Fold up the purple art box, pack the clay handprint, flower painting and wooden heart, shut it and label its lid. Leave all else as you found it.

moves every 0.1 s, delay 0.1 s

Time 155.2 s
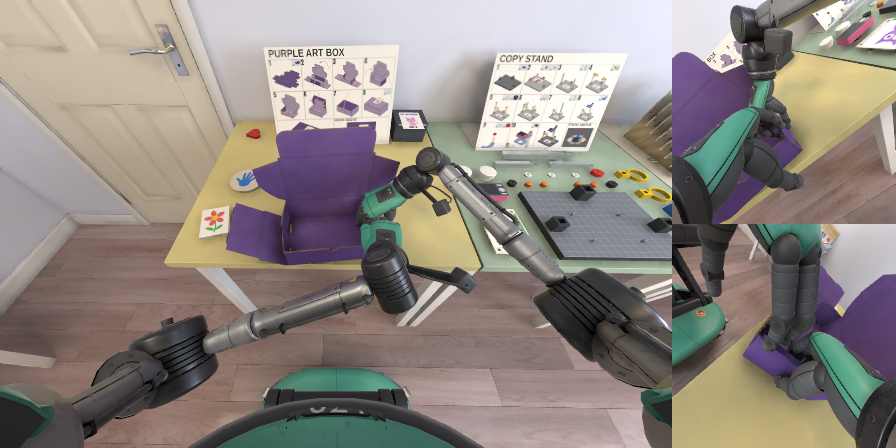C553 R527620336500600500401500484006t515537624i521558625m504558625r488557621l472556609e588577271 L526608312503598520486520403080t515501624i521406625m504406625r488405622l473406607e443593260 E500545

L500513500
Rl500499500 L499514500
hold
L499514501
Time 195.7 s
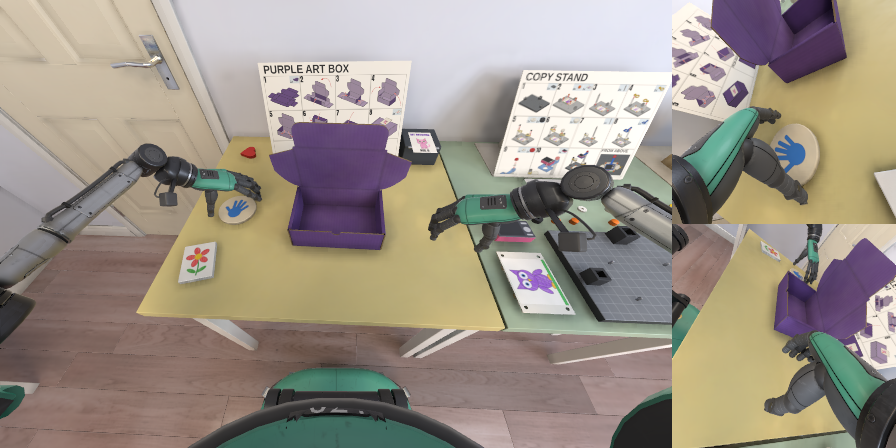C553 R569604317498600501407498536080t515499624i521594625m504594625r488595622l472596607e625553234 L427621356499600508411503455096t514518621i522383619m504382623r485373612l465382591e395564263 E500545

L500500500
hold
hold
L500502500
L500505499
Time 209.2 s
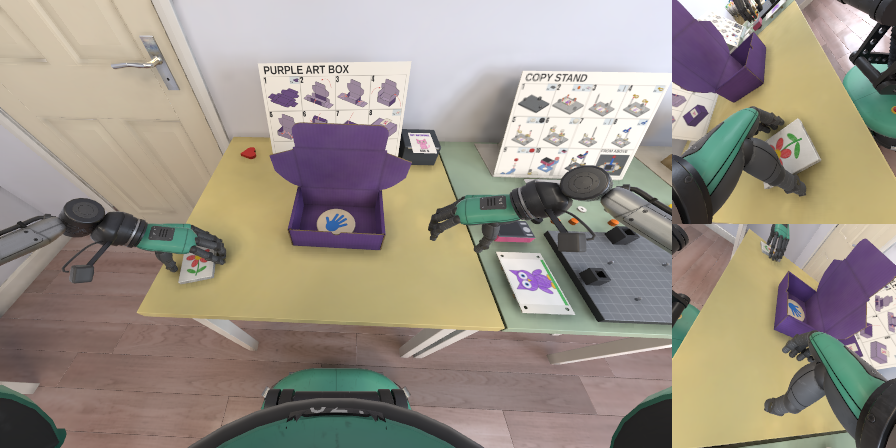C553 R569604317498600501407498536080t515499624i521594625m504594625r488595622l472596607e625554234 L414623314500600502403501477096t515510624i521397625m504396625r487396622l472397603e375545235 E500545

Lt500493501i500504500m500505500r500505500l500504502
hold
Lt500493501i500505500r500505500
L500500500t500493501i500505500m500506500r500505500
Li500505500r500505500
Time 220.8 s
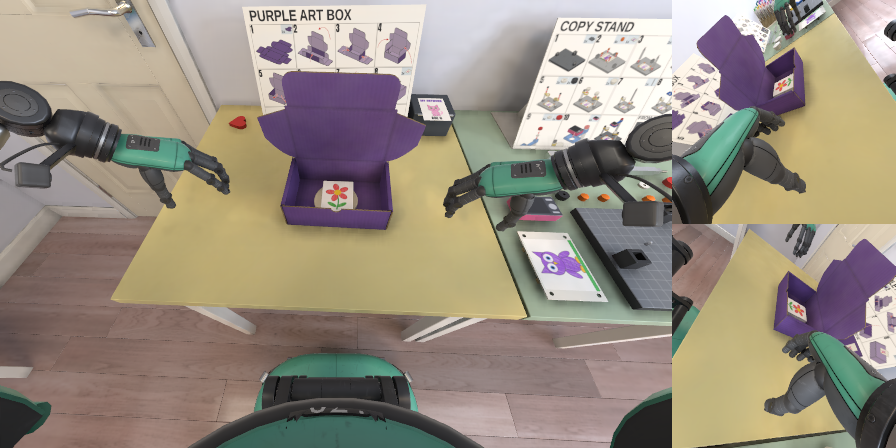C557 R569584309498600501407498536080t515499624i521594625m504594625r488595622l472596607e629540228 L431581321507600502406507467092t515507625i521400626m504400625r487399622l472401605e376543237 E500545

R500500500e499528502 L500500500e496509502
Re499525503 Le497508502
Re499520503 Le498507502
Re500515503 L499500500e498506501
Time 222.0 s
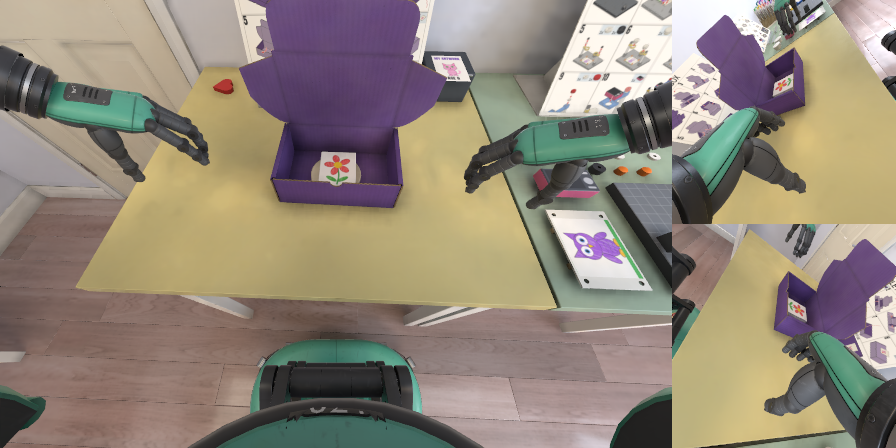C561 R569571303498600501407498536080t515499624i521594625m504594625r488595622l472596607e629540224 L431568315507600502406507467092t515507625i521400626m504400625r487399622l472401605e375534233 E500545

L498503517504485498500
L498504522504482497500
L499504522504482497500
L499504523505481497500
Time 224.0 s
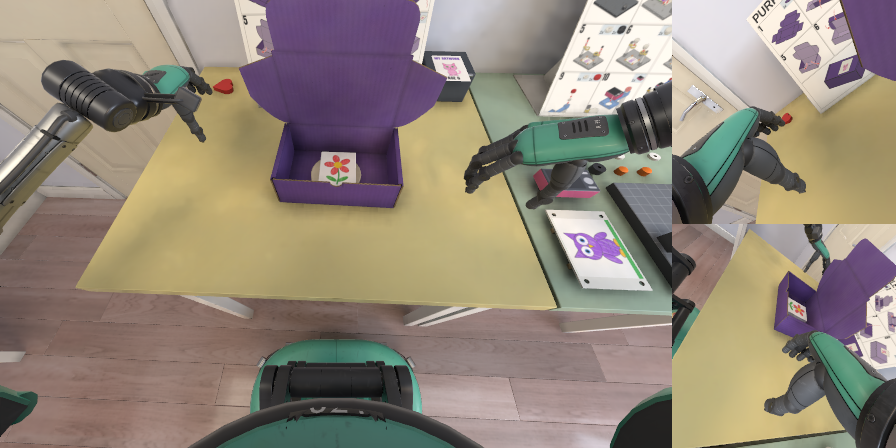C561 R569571303498600501407498536080t515499624i521594625m504594625r488595622l472596607e629540224 L428575362497591541505541409092t515507625i521400626m504400625r487399622l472401605e390562249 E500545

hold
L500500500500499500500
hold
Lt512496500i500498500m500494500r500495500l499494497
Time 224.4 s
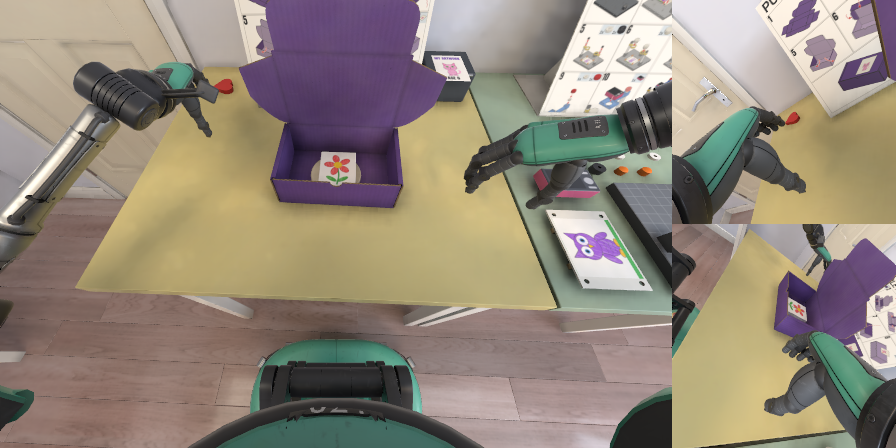C561 R569571303498600501407498536080t515499624i521594625m504594625r488595622l472596607e629540224 L428575364495591542511542410092t515507625i521400626m504400625r487399622l472401605e392564251 E500545

Lt516490501
Lt516475502i500497500r500495500l499494497
Lt512472501i500497499l499495497
Lt510472499
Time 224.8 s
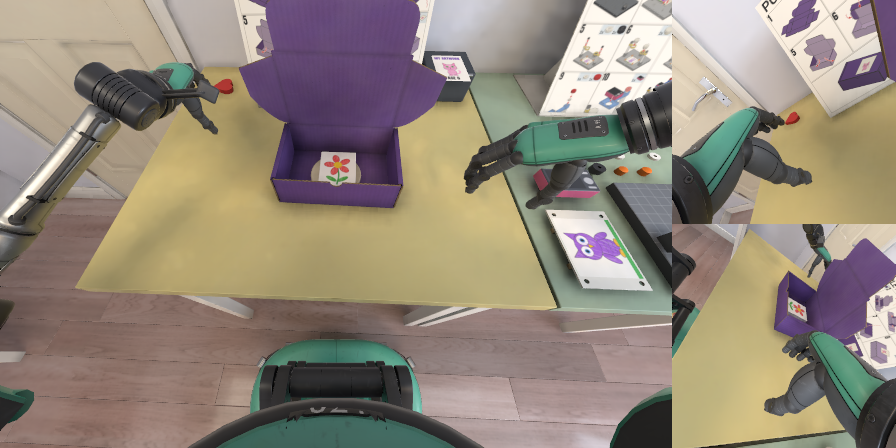C561 R569571303498600501407498536080t515499624i521594625m504594625r488595622l472596607e629540224 L428575364495591542511542410081t531492626i521397625m504394625r487394622l471395602e392564250 E500545

Lt508473496
Lt506481496
Lt505488497
Lt504495498
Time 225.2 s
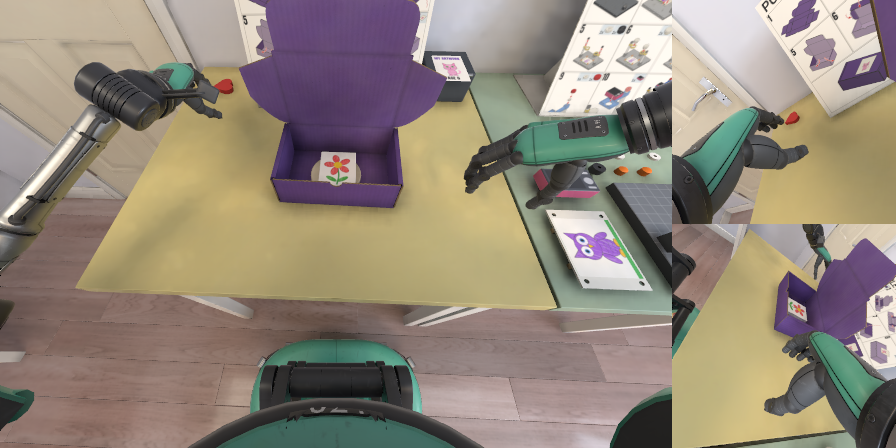C561 R569571303498600501407498536080t515499624i521594625m504594625r488595622l472596607e629540224 L428575364495591542511542410052t541462623i521395625m504394625r487393622l471392600e392564250 E500545

Lt504498498
Lt504499499
Lt504500499
Lt504500499
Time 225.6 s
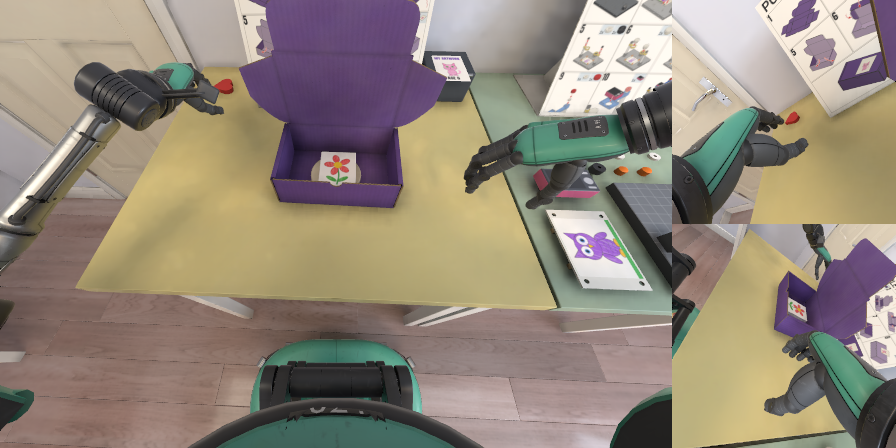C561 R569571303498600501407498536080t515499624i521594625m504594625r488595622l472596607e629540224 L428575364495591542511542410049t546459621i521395625m504394625r487393622l471392600e392564250 E500545

L499501503t504500498
L498509521t504500498
L496518540t504500499
L495523550t504500499
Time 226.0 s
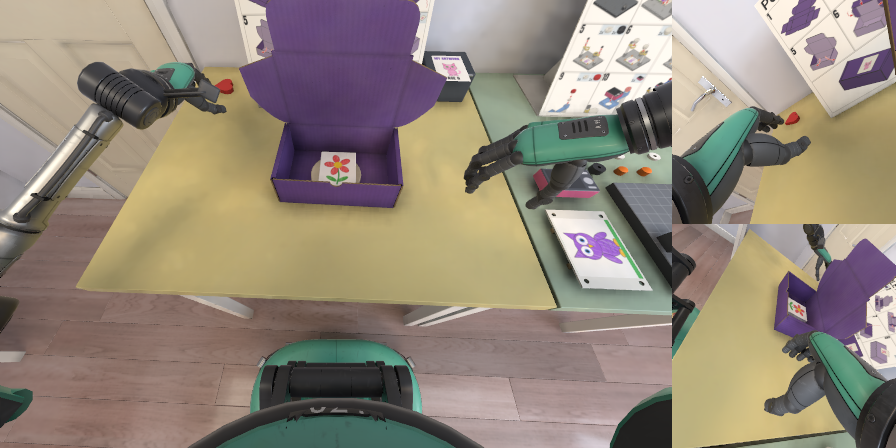C561 R569571304498600501407498536080t515499624i521594625m504594625r488595622l472596607e629540224 L427578370495591542511542410049t551459619i521395625m504394625r487393622l471392600e396565256 E500545

L495524552t504500499
L495523551t504500498
L495521550t504500498
L495517546t504500498
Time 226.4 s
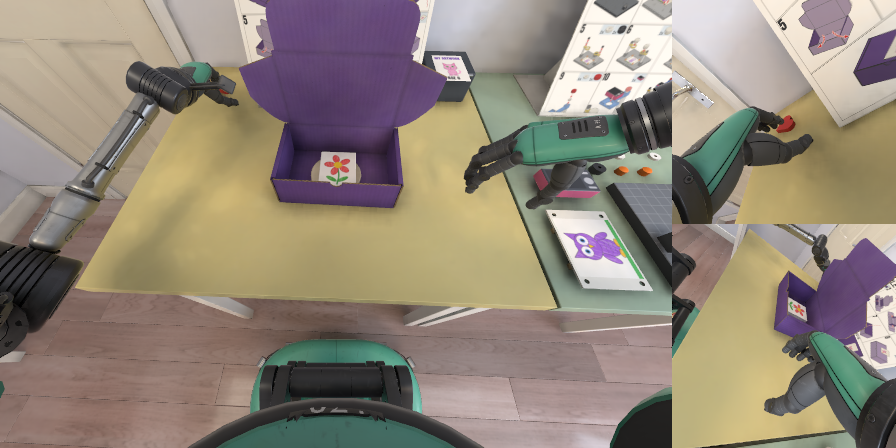C561 R569571303498600501407498536080t515499624i521594625m504594625r488595622l472596607e629540224 L424588391495591541511541410049t556458618i521395625m504394625r487393622l471392600e409565270 E500545

L496513541t504499499
L496510534t505499498
L497512527501500501500t505498496
L498515516t511504494
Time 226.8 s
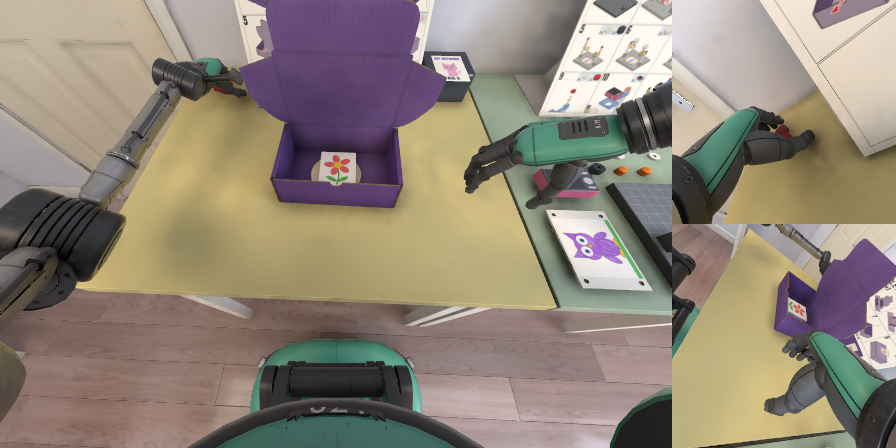C561 R568571304498600501407498536080t515499624i521594625m504594625r488595622l472596607e628540224 L422593407496591542512542410045t563454614i521395625m504394625r487393622l471392600e422557282 E500545

L499517505t517508491
R500500501 L499515492t520506488
L502511481t519506487e480520482
L503506470t517505485
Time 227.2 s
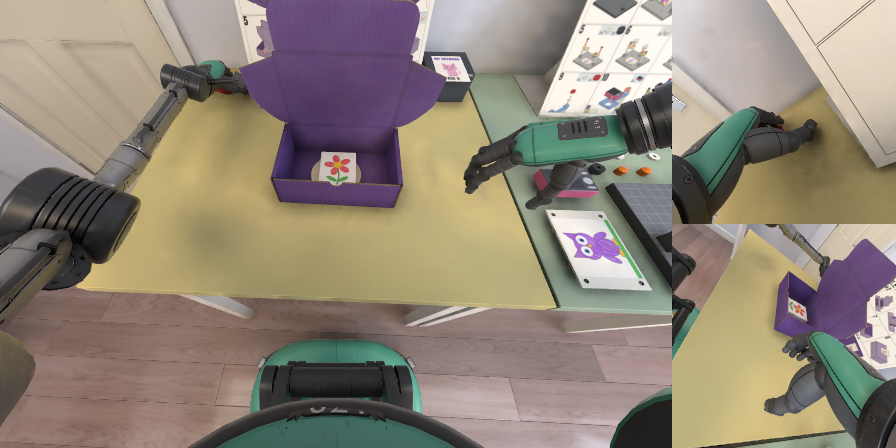C561 R569571303498600501407498536080t515499624i521594625m504594625r488595622l472596607e629540224 L422597407496590542512543410040t579450599i521395625m504394625r487393622l470392600e420560280 E500545

L504503462t514500483
L504501457t508490485i499500500
L504501456t503487490i499500500m500504501
L504501456t499487494m499505501
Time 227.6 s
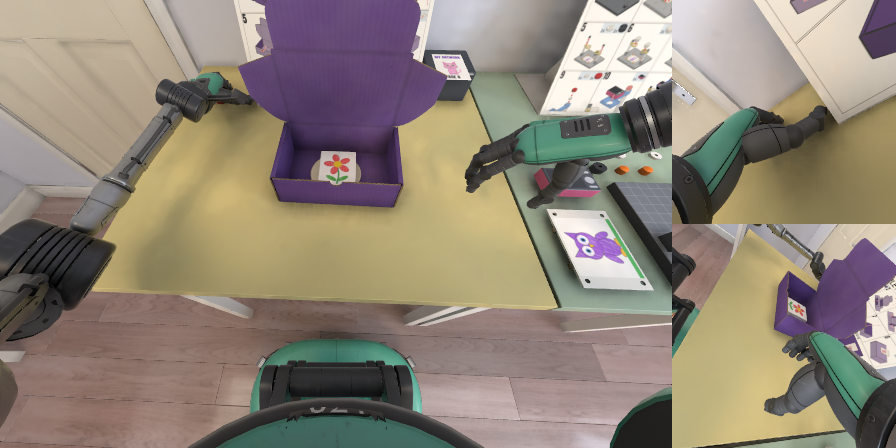C561 R569571303498600501407498536080t515499624i521594625m504594625r488595622l472596607e629540224 L424597392494590543511543410039t595448580i521394624m504392625r487393622l470392600e408569265 E500545

L504501458t497488496m499506501
L503501464t499495499i500501500m499507500
L503499473t500500501e484500481
L501489488i501500500m501505501
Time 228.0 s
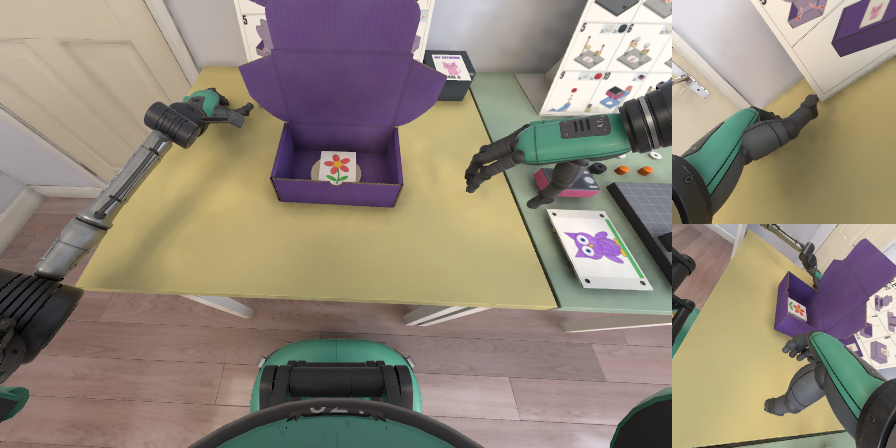C561 R569571303498600501407498536080t515499624i521594625m504594625r488595622l472596607e629540224 L426597376494590543511543411026t594436576i520395624m503395625r487393622l470392600e400571254 E500545

L500474501i501500500m502502501
L500456502t500501501i500501501m502497501
L500451496i500500501m500495499
L500467494
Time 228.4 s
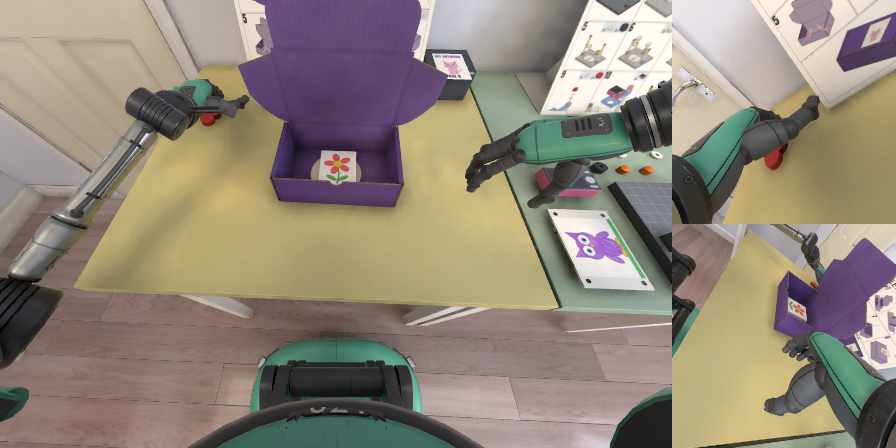C561 R569570303498600501407498536080t515499624i521594625m504594625r488595622l472596607e629540223 L427584375494590542511543410027t594438578i521395624m505397626r487393622l470392600e398566256 E500545

L500487497t500501500i500499500
hold
hold
L497499503494496498500t498510510i500502501m500504501r500502500l502505503
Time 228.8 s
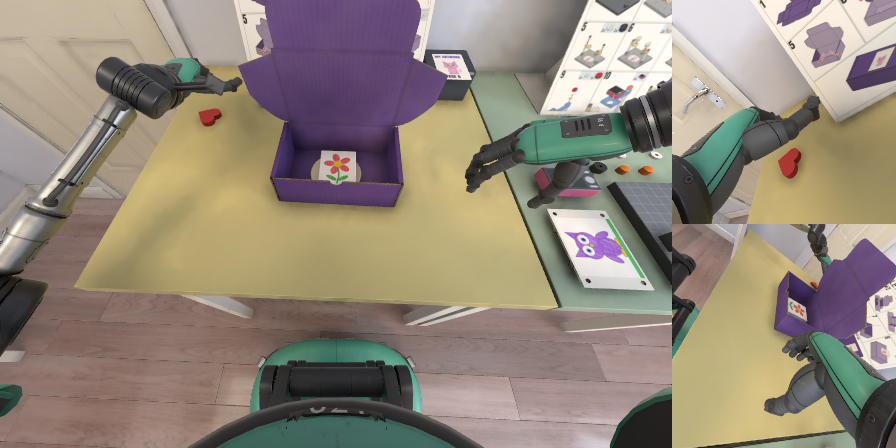C561 R569571303498600501407498536080t515499624i521594625m504594625r488595622l472596607e629540223 L427578374494591542511542410030t594439578i521394624m504394625r487393622l470392600e397565256 E500545

L493497504488492497500t484529528i500508501m500509500r500508500l502509505
L491497505485491497500t460544540i500514501m500513500r500511500l502511506
L492497505485491497500t431547536i500510500m500511500r500511500
L491496505486490497500t435533520i500505498m500505500r500504500l501506503
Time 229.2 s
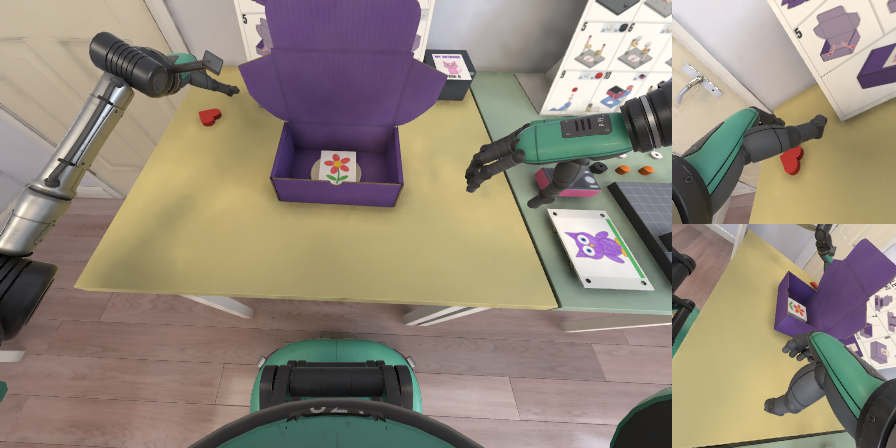C561 R569571303498600501407498536080t515499624i521594625m504594625r488595622l472596607e629540224 L424578375495596526522526406052t571473612i521406627m504404625r487402622l471402605e402562265 E500545

L491496505486490498500t457516506i500494499m500501500r500504500l501504502
L491497505486491498500t484494501i500500502m500502500
L493497505487492498500t495505500i500502500m500501500l501500500
L496498503491494498500i500501500l501500500
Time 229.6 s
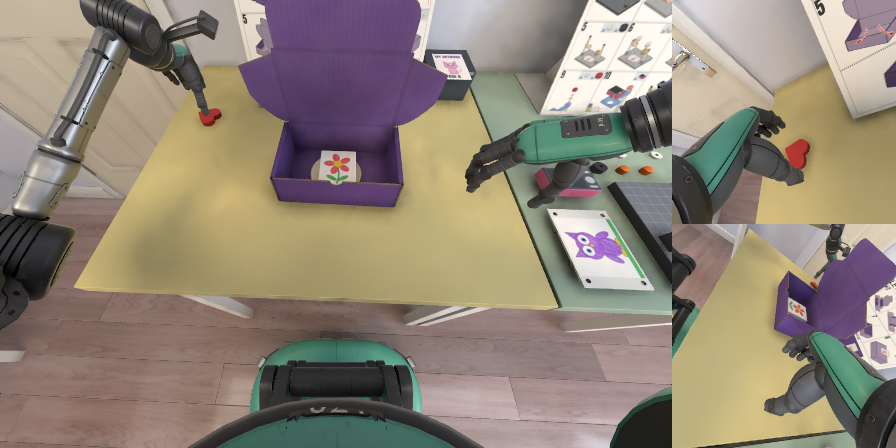C561 R569571303498600501407498536080t515499624i521594625m504594625r488595622l472596607e629540224 L420577376497600505536506407070t517492625i521405626m504408625r487408622l472407608e408557275 E500545

Lt499495500i500506500m500504500
Lt499502499i500499499m499500500
Lt500499500i500501500m500501500
L499502500t500505499i500497499m500498500
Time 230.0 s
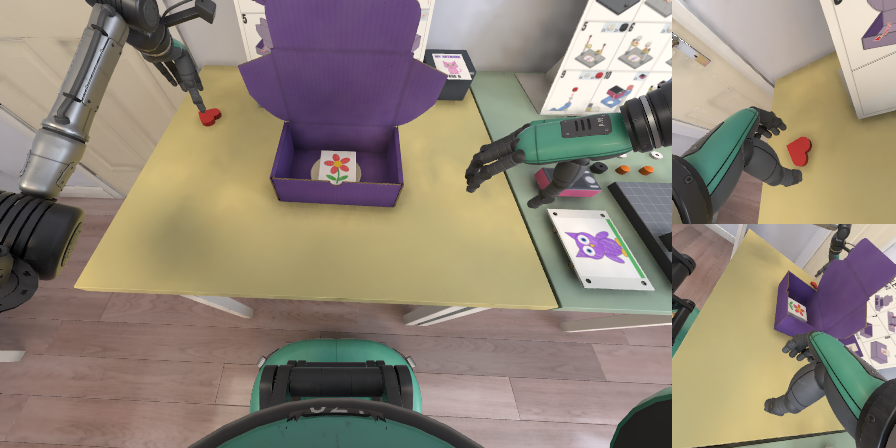C561 R569571303498600501407498536080t515499624i521594625m504594625r488595622l472596607e629540224 L419576376498600499540500408069t515494625i521409626m504410625r487408622l472407608e410555276 E500545

L499513503i500500499
L498524505500499500500i500501500
L499527504t500501500i500501500
L500522502
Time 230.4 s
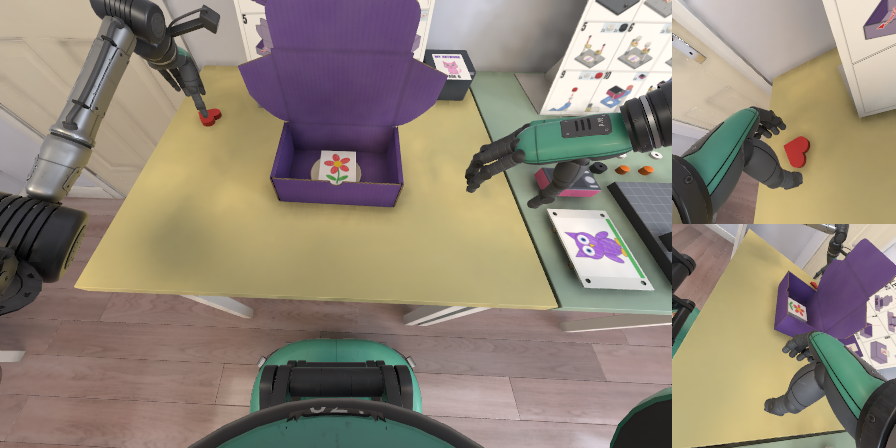C561 R569571303498600501407498536080t515499624i521594625m504594625r488595622l472596607e629540224 L419583378498600499541500409073t515497624i521409625m504409625r487408622l472407608e411558276 E500545

L500512500
L500504499
hold
hold
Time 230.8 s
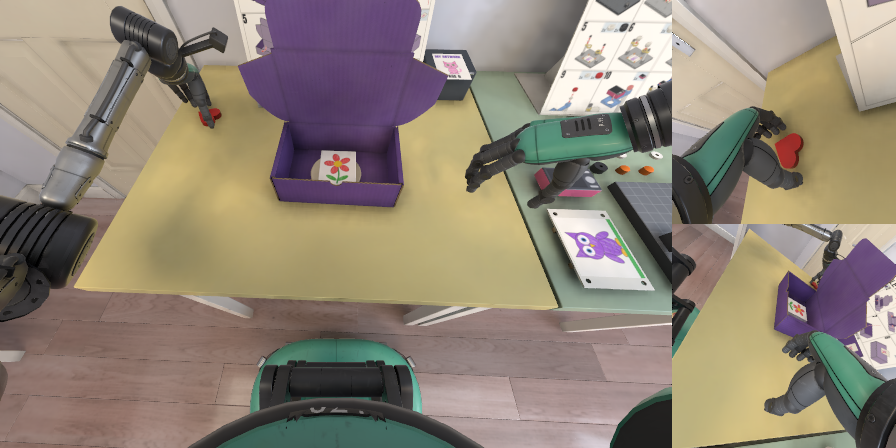C561 R569571303498600501407498536080t515499624i521594625m504594625r488595622l472596607e629540224 L419588378498600500541500409074t515498625i521409625m504409625r487408622l472407608e411559275 E500545

L500500500
L500502500
L500503500
L500504500
L500504500
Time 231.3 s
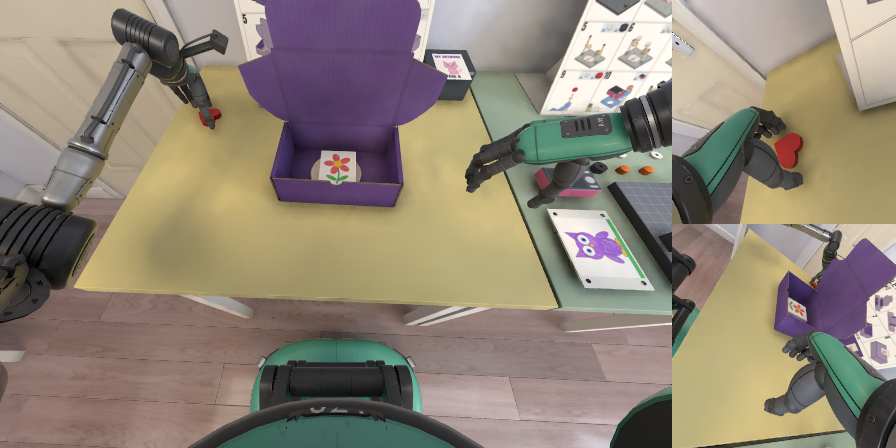C561 R569571303498600501407498536080t515499624i521594625m504594625r488595622l472596607e629540224 L419589378498600500541500409074t515498625i521409625m504409625r487408622l472407608e411559275 E500545

L500504499
hold
L500502499
L500502500500500500500
